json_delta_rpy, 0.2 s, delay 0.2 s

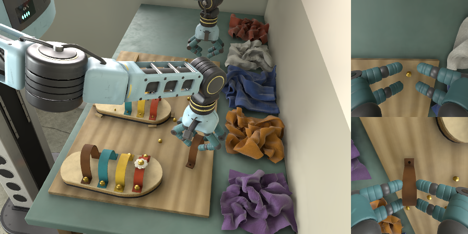R 574 -155 53, 0 0 -100, -96 29 0, 16, tips 19 -16 108, 19 16 108, -19 16 108, -19 -16 108. L 562 309 33, 0 0 -100, 100 0 0, 20, tips 18 18 109, 19 -18 109, -19 -18 109, -19 18 109. Base. Camera 569 -697 663, -7 72 -69, 99 14 4

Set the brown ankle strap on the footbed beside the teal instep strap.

{"right": {"position": {"x": -15.9, "y": 9.2, "z": 19.1}, "rotation": {"roll": 0.0, "pitch": 0.1, "yaw": 1.2}, "grip": 0.01}, "left": {"grip": 0.19}}
